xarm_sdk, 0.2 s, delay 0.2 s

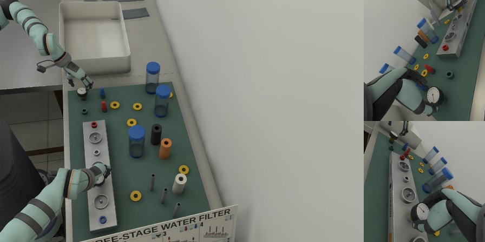R 481 -289 86, 1 0 -100, 83 55 1, 33, tips 12 16 104, 18 62 105, 3 61 104. L 494 128 89, 0 0 -100, -83 56 0, 50, tips 13 -8 104, 18 -70 105, 4 -71 105. Base. Camera 489 -687 985, 31 49 -81, 92 -36 14
right.set_servo_cartesian([480.7, -289.1, 86.5, 179.5, 0.0, 123.6])
right.set_gripper_position(346)
right.move_thumb(12.4, 16.0, 104.2)
right.move_index(17.9, 62.3, 105.1)
right.move_middle(3.4, 60.6, 104.4)
left.set_servo_cartesian([494.5, 127.7, 89.2, 179.8, -0.1, -124.0])
left.set_gripper_position(526)
left.move_thumb(12.5, -8.0, 104.4)
left.move_index(17.7, -70.2, 105.3)
left.move_middle(3.5, -70.9, 104.8)
base.move(0.0, 0.0, 0.0)

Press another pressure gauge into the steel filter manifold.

right.set_servo_cartesian([480.4, -288.8, 76.9, 180.0, -0.2, 123.7])
right.set_gripper_position(193)
right.move_thumb(17.0, 52.7, 88.2)
right.move_index(16.9, 37.8, 96.6)
right.move_middle(3.9, 48.1, 100.5)
left.set_servo_cartesian([496.6, 127.1, 84.9, 179.7, -0.1, -124.0])
left.set_gripper_position(532)
left.move_thumb(12.4, -7.5, 104.2)
left.move_index(17.7, -70.4, 105.3)
left.move_middle(3.5, -70.8, 105.2)
